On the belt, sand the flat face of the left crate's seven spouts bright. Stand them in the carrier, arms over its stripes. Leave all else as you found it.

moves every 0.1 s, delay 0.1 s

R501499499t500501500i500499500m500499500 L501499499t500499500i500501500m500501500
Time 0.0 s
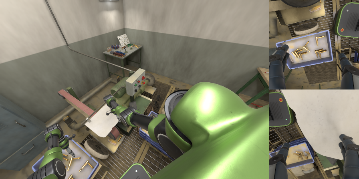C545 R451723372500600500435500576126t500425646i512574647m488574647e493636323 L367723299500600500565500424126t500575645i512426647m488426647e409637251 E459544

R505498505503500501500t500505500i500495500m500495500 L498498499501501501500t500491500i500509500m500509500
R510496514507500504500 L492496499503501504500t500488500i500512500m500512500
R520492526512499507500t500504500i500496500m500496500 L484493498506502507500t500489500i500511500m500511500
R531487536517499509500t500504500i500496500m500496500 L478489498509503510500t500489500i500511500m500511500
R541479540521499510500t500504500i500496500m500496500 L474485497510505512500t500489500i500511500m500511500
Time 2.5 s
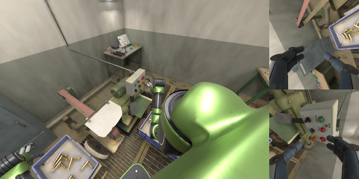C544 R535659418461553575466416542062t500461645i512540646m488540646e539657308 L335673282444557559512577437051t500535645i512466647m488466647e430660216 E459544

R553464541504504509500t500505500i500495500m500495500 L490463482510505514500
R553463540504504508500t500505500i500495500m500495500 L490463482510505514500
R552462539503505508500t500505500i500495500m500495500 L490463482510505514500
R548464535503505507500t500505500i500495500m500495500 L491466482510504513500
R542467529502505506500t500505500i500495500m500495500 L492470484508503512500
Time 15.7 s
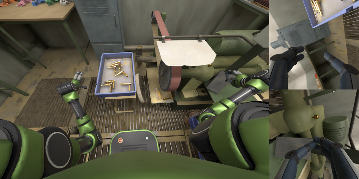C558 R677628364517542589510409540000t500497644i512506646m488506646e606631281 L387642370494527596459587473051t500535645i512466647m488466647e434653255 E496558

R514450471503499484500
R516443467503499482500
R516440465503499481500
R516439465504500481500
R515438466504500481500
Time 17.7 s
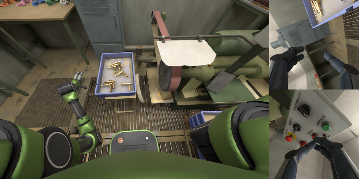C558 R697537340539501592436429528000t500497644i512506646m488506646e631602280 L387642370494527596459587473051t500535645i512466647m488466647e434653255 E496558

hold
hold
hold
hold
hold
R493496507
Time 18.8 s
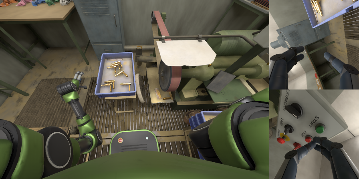C558 R695534348539500592435429527000t500497644i512506646m488506646e630600284 L387642370494527596459587473051t500535645i512466647m488466647e434653255 E496558

R498499514
hold
hold
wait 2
R499498500
R500499502
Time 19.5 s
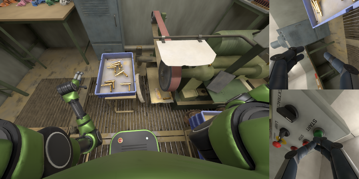C558 R694535353539500592435429527000t500497644i512506646m488506646e628600288 L387642370494527596459587473051t500535645i512466647m488466647e434653255 E496558

R500499504500500501500
R500499505
R499498506
R499498506
R498498507
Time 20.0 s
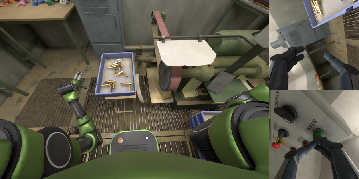C558 R695534355539500592435429528000t500497644i512505646m488506646e628599289 L387642370494527596459587473051t500535645i512466647m488466647e434653255 E496558

R499499508
R499499507
hold
hold
hold
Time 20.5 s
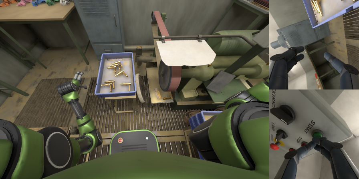C558 R698535356539500592435429527000t500496644i512503645m488505646e631599291 L390643369493527596459587473051t500535645i512466647m488466647e438654255 E496558

hold
hold
hold
hold
hold
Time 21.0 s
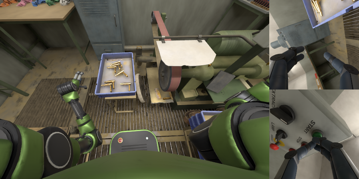C558 R698535357539500592435429527000t500496644i512503644m488505646e631599291 L390643370493527596459587473051t500535645i512466647m488466647e438654255 E496558

hold
Rt500500499i500502502
hold
hold
Rt500501500
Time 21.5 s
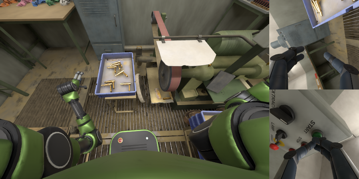C558 R698535357539500592435429527000t500495644i512503644m488505646e631599291 L390643370493527596459587473051t500535645i512466647m488466647e438654255 E496558

Rt500501500
hold
hold
hold
hold
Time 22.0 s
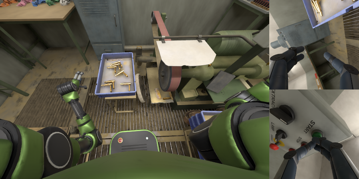C558 R698535357539500592435429527000t500495644i512503644m488505646e631599291 L390643370493527596459587473051t500535645i512466647m488466647e438654255 E496558

hold
hold
Rt500501500i500503502
Rt500501500
Rt500500499
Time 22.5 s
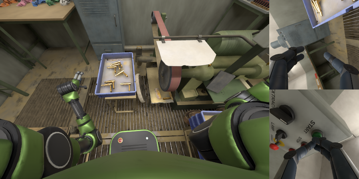C558 R698535357539500592435429527000t500495644i512503644m488505646e631599291 L390643370493527596459587473051t500535645i512466647m488466647e438654255 E496558

R500500496t500498500i500505502m500501500
R500500482t500488502i500514503m500510501
R495497467499499497500t500477502i500523503m500519501
R486489454498497493500t500477501i500523503m500521501
R473481453496495488500i500516500
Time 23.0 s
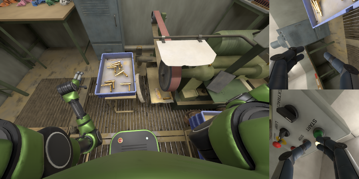C558 R694534351539500592434430528021t500479646i512518647m488517647e628599288 L387642370494527596458587473051t500535645i512466647m488466647e434653255 E496558

R460475462494492484500t500494500
R451474477492491480500
R446475491490490479500i500501500
R445476502488490478500t500501500
R445478510487489478500
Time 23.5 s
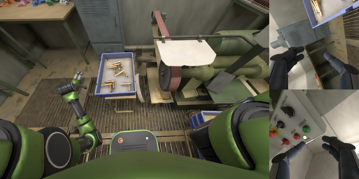C558 R678526340529501596418449526042t500470646i512529647m488528647e631600283 L387642370494527596459587473051t500535645i512466647m488466647e434653255 E496558

R447480519486490479500i500499500
R447481529485490479500
R448483539484490481500
R449484548484491483500
R451486554483492486500
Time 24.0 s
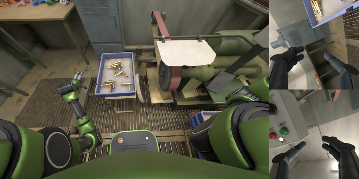C558 R658519350518514597405478521041t500470646i512528647m488528647e628594294 L387642370494527596459587473051t500535645i512466647m488466647e434653255 E496558

R452488558483492488500
R451489559483493490500
R450492559484493492500
R447494557484493493500
R445497555483493493500
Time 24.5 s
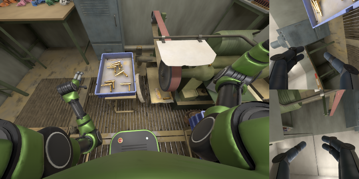C558 R640516373512533594401496514041t500470645i512528647m488528647e614583316 L387642370494527596459587473051t500535645i512466647m488466647e434653255 E496558

R442499552483493493500
R440502550483493493500
R438504547483493493500
R436506544483493493500
R434508540483492493500
